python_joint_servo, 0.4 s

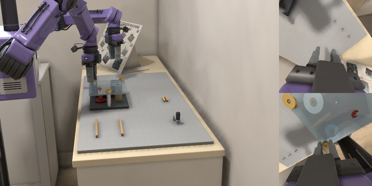R joints 143 -2 54 107 -19 -63 118, 366 54 99, 0 0 -100, -49 -87 0, 24. L joints 108 56 82 101 -40 -116 -71, 506 257 143, 0 -1 -100, -43 90 0, 39. Torso joints 672. Base. Camera 230 -1585 574, 20 93 -32, 98 -22 -2
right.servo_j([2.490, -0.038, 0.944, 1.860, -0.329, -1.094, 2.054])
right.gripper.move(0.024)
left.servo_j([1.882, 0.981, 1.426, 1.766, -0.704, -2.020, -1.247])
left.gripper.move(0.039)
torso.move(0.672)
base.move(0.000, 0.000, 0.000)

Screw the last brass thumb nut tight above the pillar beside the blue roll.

right.servo_j([2.500, -0.042, 0.939, 1.863, -0.327, -1.088, 2.070])
right.gripper.move(0.036)
